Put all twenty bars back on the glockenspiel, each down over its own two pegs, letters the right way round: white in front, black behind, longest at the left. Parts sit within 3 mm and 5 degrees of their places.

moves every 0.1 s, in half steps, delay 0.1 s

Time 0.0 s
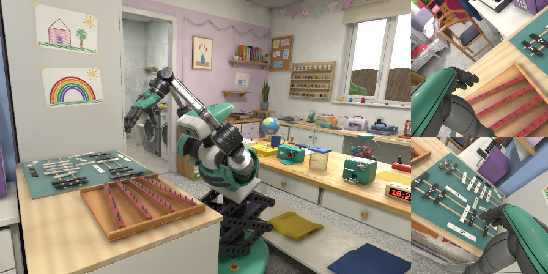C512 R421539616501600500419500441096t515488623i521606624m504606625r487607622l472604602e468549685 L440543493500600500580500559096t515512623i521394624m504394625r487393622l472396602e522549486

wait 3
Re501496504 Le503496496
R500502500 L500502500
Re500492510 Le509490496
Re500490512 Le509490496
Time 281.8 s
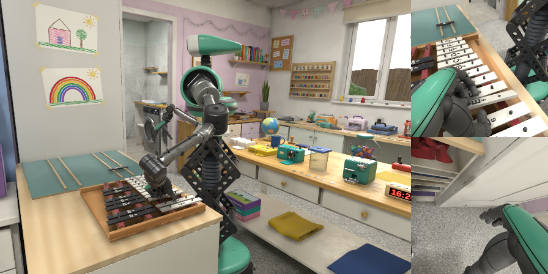C512 R431593675523597511403523507096t515488623i521606624m504606625r487607622l472604602e520574673 L475600463544585530558499419015t517474606i517432608m507456573r490460565l479461558e511531488

L502494500r501500503
L502486500
L500472500r500500499
L500464500m500500501
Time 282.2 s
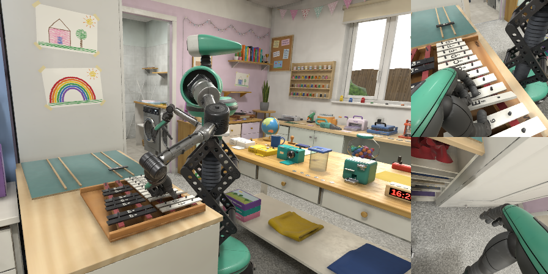C512 R431593674523597511403523507096t515488623i521606624m504606625r487607622l472604602e520574673 L475597463544585530558499419015t517474606i517432608m507456573r491460567l479461559e513530488

L500468502
L500478502
L500488500l500500501
hold
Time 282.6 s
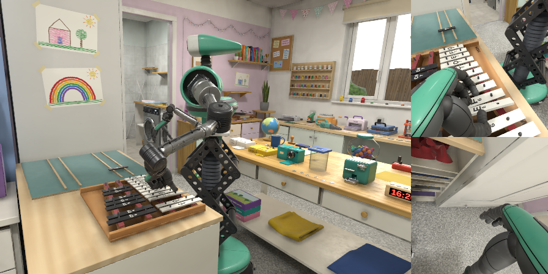C512 R431593675523597511403523507096t515488623i521606624m504606625r487607622l472604602e520574673 L475592463544585530558499419015t517474606i517432608m507456574r490460566l479461559e514529488

hold
hold
L502504500494500509500
L504508499488500518500
L509510496485500524500e545504519
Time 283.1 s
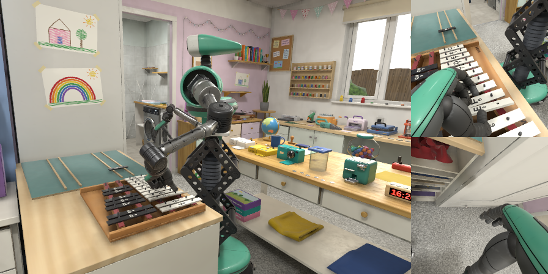C512 R431593674523597511403523507096t515488623i521606624m504606625r487607622l472604602e520574673 L475592463540587528558499419015t517474606i517432608m507456574r490460566l479461560e518530489

L511510496482500529500
L511512496480500531500
L509512494480500529500
L510516492485500524500
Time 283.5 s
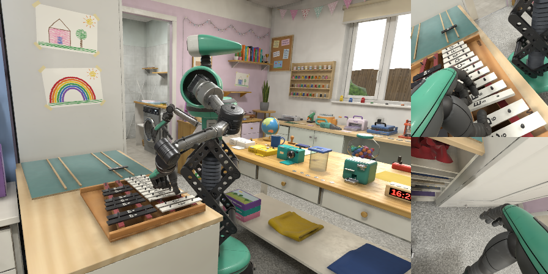C512 R431593675523597511403523507096t515488623i521606624m504606625r487607622l472604602e520575673 L476595462524596517558500419015t517474606i517432608m507456574r490460566l479461560e526532494

L510518492489500516500
L507514493494500509500
L505510495
L503506496
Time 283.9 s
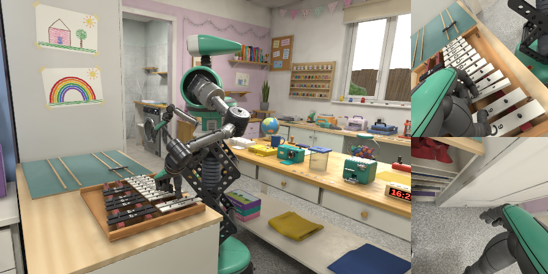C512 R431593675523597511403523507096t515488623i521606624m504606625r487607622l472604602e520575673 L478598460511599508558500419015t517474606i517432608m507456574r490460566l479461560e531535498

L503502496
L503502495
L503502495
L503502495
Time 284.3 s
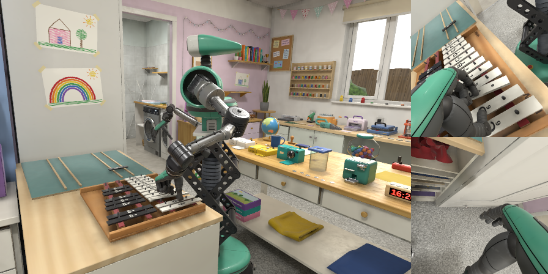C512 R431593675523597511403523507096t515488623i521606624m504606625r487607622l472604602e520575673 L479599459511599508558500419015t517474606i517432608m507456574r490460566l479461560e530535498

L505500495
L505500495
L503498496
L500492498
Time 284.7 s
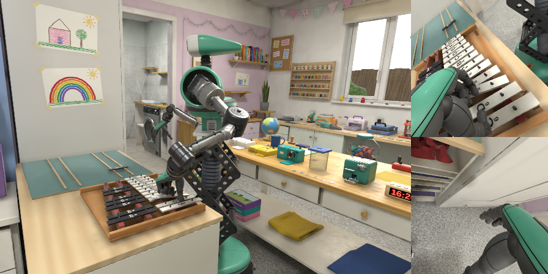C512 R431593675523597511403523507096t515488623i521606624m504606625r487607622l472604602e520575673 L479600458511599508558500419015t517474606i517432608m507456574r490460566l479461560e530535497

L500486500
L502490500
L502496500
hold
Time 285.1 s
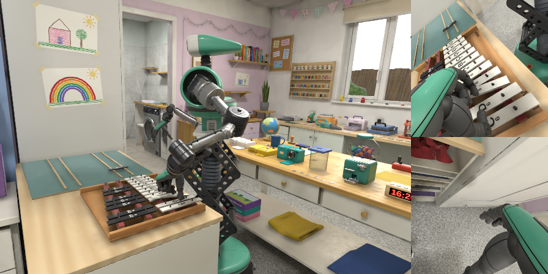C512 R431593675523597511403523507096t515488623i521606624m504606625r487607622l472604602e520575673 L480598458511599508558500419015t517474606i517432608m507456574r490460566l479461560e531534497

hold
L489500504
L476500509
L460500516
L453502521e489502496
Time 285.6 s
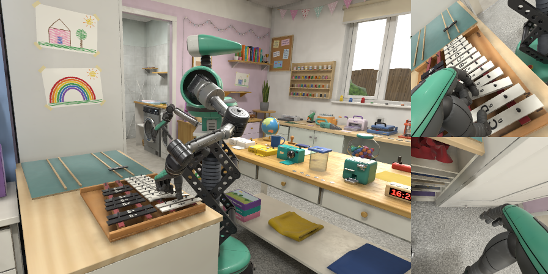C512 R431593675523597511403523507096t515488623i521606624m504606625r487607622l472604602e520575673 L476598459511599508558500419015t517474606i517432608m507456574r490460566l479461560e529535497

L469512514e491502496
L489520506
L500516500
L500506498
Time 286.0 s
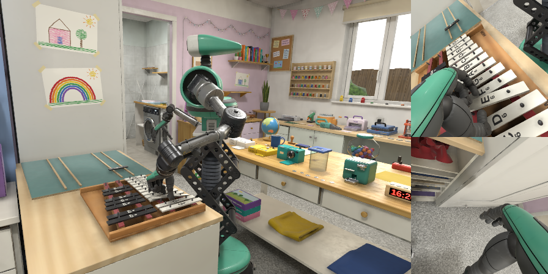C512 R431593675523597511403523507096t515488623i521606624m504606625r487607622l472604602e520575673 L471601461511599508558500419015t517474606i517432608m507456574r490460566l479461560e527536496

L502500498
L502498498
L503500496
L503500496
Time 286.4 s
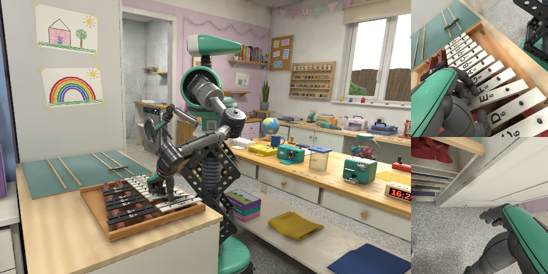C512 R431593675523597511403523507096t515488623i521606624m504606625r487607622l472604602e520575673 L471601461511599508558500419015t517474606i517432608m507456574r490460566l479461560e527536496

L503500496i500501500
hold
L503500496
hold
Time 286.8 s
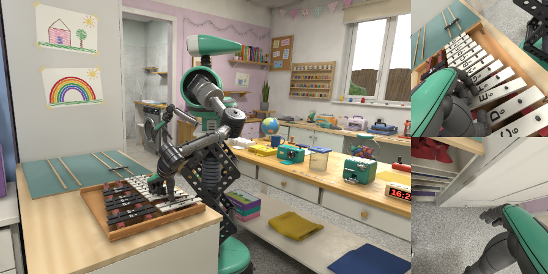C512 R431593675523597511403523507096t515488623i521606624m504606625r487607622l472604602e520575673 L471601460511599508558500419015t517474606i517432608m507456574r490460566l479461560e527535496

L503500496
L503500496
hold
L500500498
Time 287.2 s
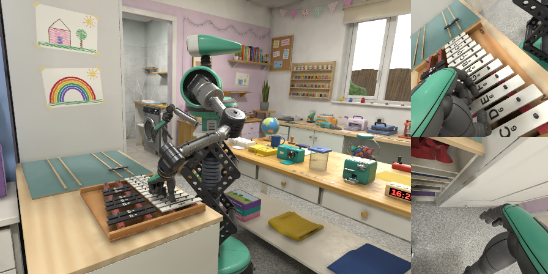C512 R431593674523597511403523507096t515488623i521606624m504606625r487607622l472604602e520575673 L472601459511599508558500419014t517474606i517433608m507456574r490460566l479461560e527535496

L502500498
L502498498
L500494502
L495492505
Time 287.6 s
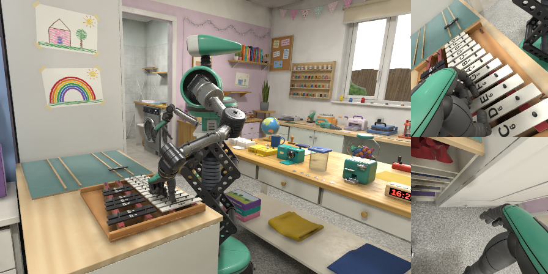C512 R431593675523597511403523507096t515488623i521606624m504606625r487607622l472604602e520575673 L472601459511599508558500419014t517474606i517433608m507456574r490460566l479461560e527535496

L497494505
hold
hold
hold
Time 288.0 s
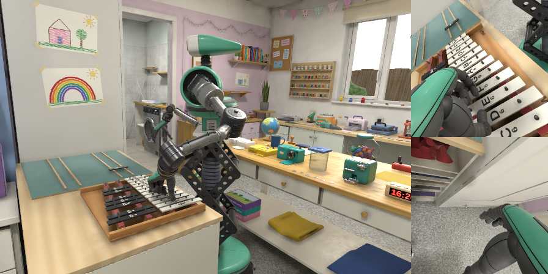C512 R431593675523597511403523507096t515488623i521606624m504606625r487607622l472604602e520575673 L472600460511599508558500419014t517474606i517433608m507456574r490460566l479461560e527535496

L498488500t500501500i500498500
L495474505
L483464525
L466462546
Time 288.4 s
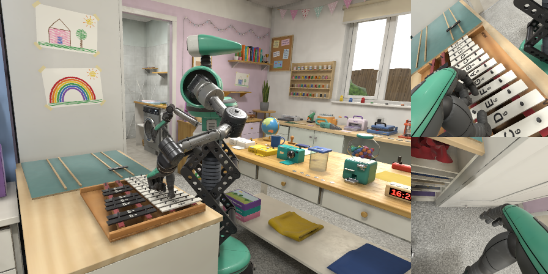C512 R431593674523597511403523507096t515488623i521606624m504606625r487607622l472604602e520575673 L470595462511599508558500419016t517475606i517431608m507456574r490460566l479461560e529535497

L448472565500498498500e511498506
L439486580e503508507
L434494583502498498500e491534515
L433498582e483538513
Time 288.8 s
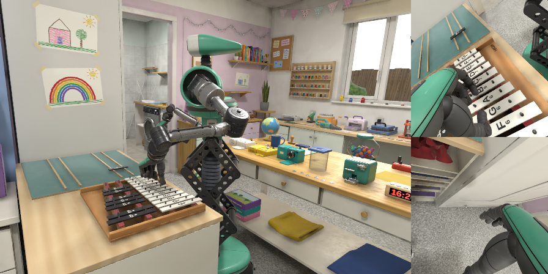C512 R431593675523597511403523507096t515488623i521606624m504606625r487607622l472604602e520574673 L457591478512599508559499419016t517475606i517431608m507456574r490460566l479461560e529537499

L433500582502498498500
L434500583
L434498583502498500500
L432498584502498500500
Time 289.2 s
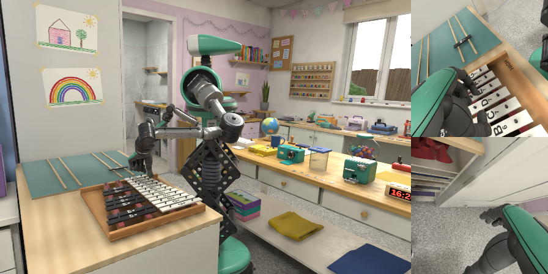C512 R431593675523597511403523507096t515488623i521606624m504606625r487607622l472604602e520574673 L443591495513599509560499420016t517475606i517431608m507456574r490460566l479461560e525541499

L432500584
L433500582502498498500
L433500580
L433498582502498500500
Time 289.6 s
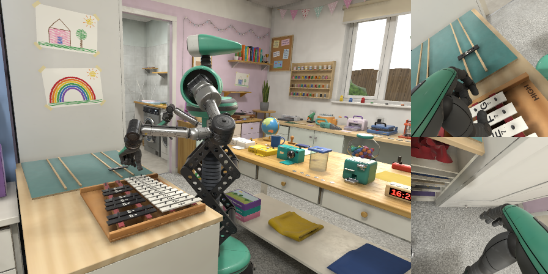C512 R431593675523597511403523507096t515488623i521606624m504606625r487607622l472604602e520574672 L428591513515598511561499420016t517475606i517431608m507456574r490460566l479461560e515543495

L433498582502498500500
L433500582502498500500
L433500580
L433500580502498500500
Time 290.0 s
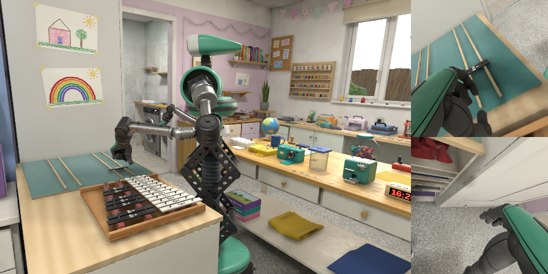C512 R431593675523597511403523507096t515488623i521606624m504606625r487607622l472604602e520574673 L413591531516598511561499421016t517475606i517431608m507456574r490460566l479461560e500543492

L431504580502496500500
L433510578
L442526568502498500500
L453540552
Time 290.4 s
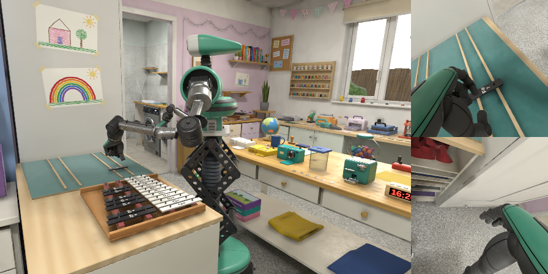C512 R431593675523597511403523507096t515488623i521606624m504606625r487607622l472604602e520574673 L401593547516598512562499421016t517475606i517431608m507456574r490460566l479461560e487545494

L472542529
L489532512
L498518502
hold
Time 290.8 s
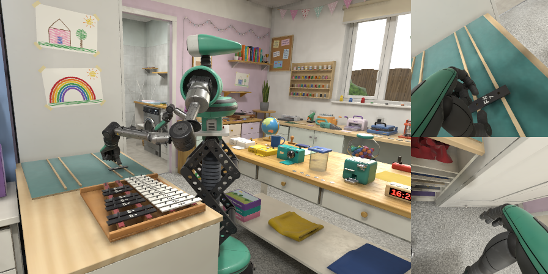C512 R431593675523597511403523507096t515488623i521606624m504606625r487607622l472604602e520574673 L396601552516598513562500422016t517475606i517431608m507456574r490460566l479461560e480551500

hold
L500500500
hold
L501506506500498500500
L499512514
L500522522
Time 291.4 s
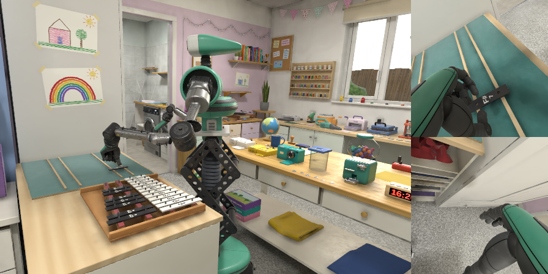C512 R431593675523597511403523507096t515488623i521606624m504606625r487607622l472604602e520574672 L396602553516598513563500422016t517475606i517431608m507456574r490460566l479461560e480552501

L499528526502498500500
L500528518
L501522506
hold
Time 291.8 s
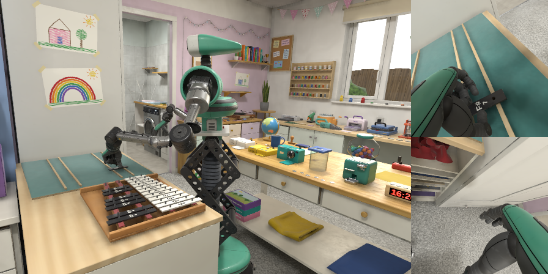C512 R431593675523597511403523507096t515488623i521606624m504606625r487607622l472604602e520574673 L396607558516598514563501423016t517475606i517431608m507456574r490460566l479461560e480554503

L500502500
hold
Lt500495500i500505500
L500500500
Lt501496500i501505500
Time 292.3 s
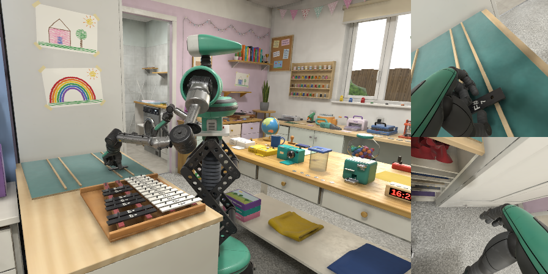C512 R431593675523597511403523507096t515488623i521606624m504606625r487607622l472604602e520574672 L396608558516598514563501423013t517472606i517433608m507456574r490460566l479461560e480555503

Li501505500
Li500505500
Lt500498500i500505500
Lt500500499i500502499l500500499
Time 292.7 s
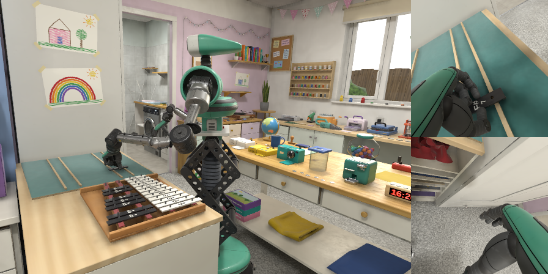C512 R431593675523597511403523507096t515488623i521606624m504606625r487607622l472604602e520574672 L396608558516598514563501423008t518471607i518438608m507456574r490460566l479461560e480555503

Lt500496497i501504497m500500497r500500497l500500498
Lt501492496i502507495l501500497
Lt500492496m500500497r500500497
Lt500491496i501510495m500500497r500500497l501499497
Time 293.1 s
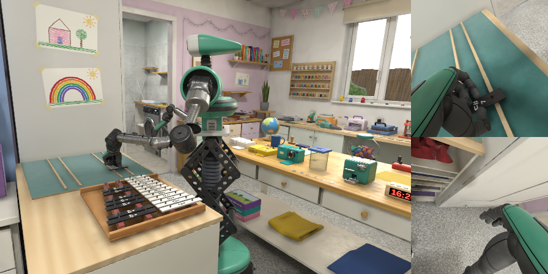C512 R431593675523597511403523507096t515488623i521606624m504606625r487607622l472604602e520574672 L396608558516598514563501423007t518470606i519438608m507456571r490460563l479461557e480555503

Lm500500497r500500497
Lm500500497r500500497l500500498
Li502511495m500500497r500500497l500500498
hold
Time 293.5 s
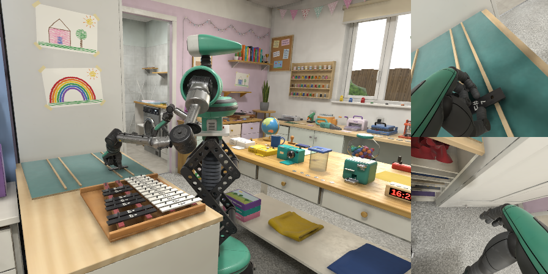C512 R431593675523597511403523507096t515488623i521606624m504606625r487607622l472604602e520574672 L396608558516598514563501423007t518470607i518438608m507456567r490460560l479460554e480555503

L500494500m500500497r500499498l500499498
L500484500
L501462494
L505440485m500499498r499499498l500499499
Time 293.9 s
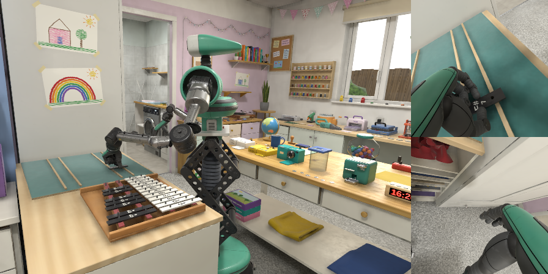C512 R431593675523597511403523507096t515488623i521606624m504606625r487607622l472604602e520574672 L396604557516598514563501423007t518470607i518438608m507456564r490459558l479459552e480553502

L511434465
L516442438500502498500
L521460415r500498499
L523480405500502498500
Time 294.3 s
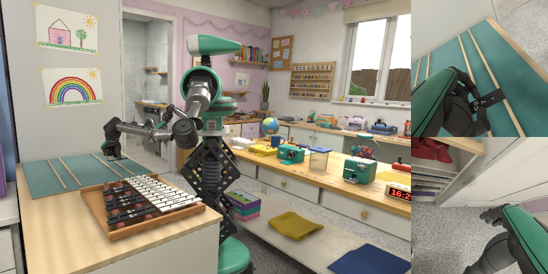C512 R431593675523597511403523507096t515488623i521606624m504606625r487607622l472604602e520574673 L399592545516598514563501422008t518470607i518438608m507455563r490458556l478458551e485545495

L524492401500502498500
L524498399
L524500399500502498500
L524500399
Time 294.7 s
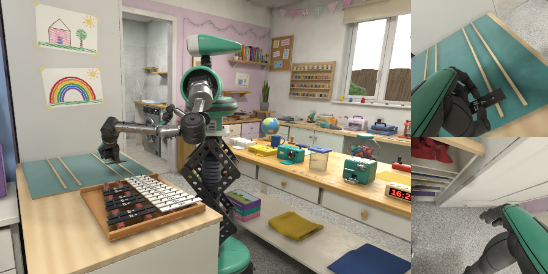C512 R431593675523597511403523507096t515488623i521606624m504606625r487607622l472604602e520574672 L404591523516598514562501422008t518470607i518438608m507455563r490457556l478458551e492540491

L524500399498502498500
L525502397
L524506403500502498500
L522512413
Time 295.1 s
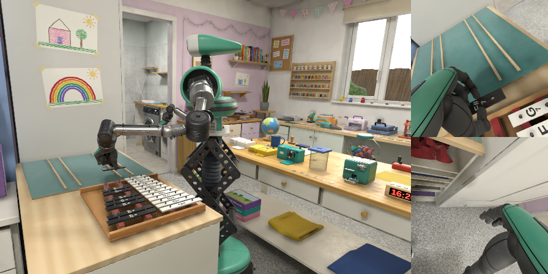C512 R431593675523597511403523507096t515488623i521606624m504606625r487607622l472604602e520574672 L410592501517597514562501421008t518470607i518438608m507455563r490457556l478458551e495538489

L515516434498502498500
L510518459
L505516483
L501508494
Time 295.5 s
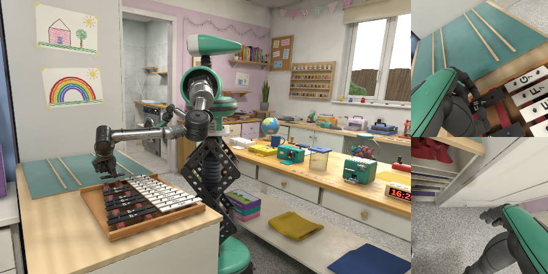C512 R431593674523597511403523507096t515488623i521606624m504606625r487607622l472604602e520574672 L413595492518597514561500421008t518470607i518438608m507455563r490457556l478458551e494538489

hold
hold
hold
L496508509498500498500
L493514515
